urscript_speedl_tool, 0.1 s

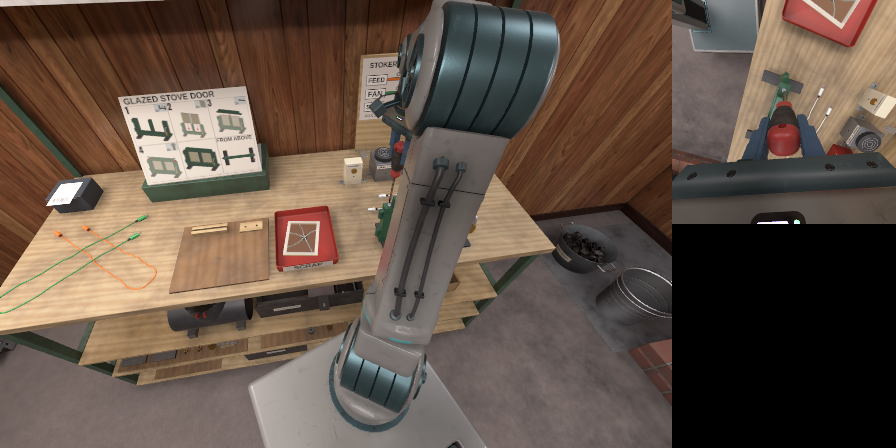R 159 419 577, 0 100 -1, -56 0 83, 31. Base. Head -28 50. Camera 779, 0 77 64, 100 0 0

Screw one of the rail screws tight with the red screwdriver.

speedl(in_tool([0.000, 0.000, 0.000, -0.01, 0.02, -2.10]), a=5)
rq_move(205)
set_base([0.000, 0.000, 0.00])
set_head([0.00, 0.00])
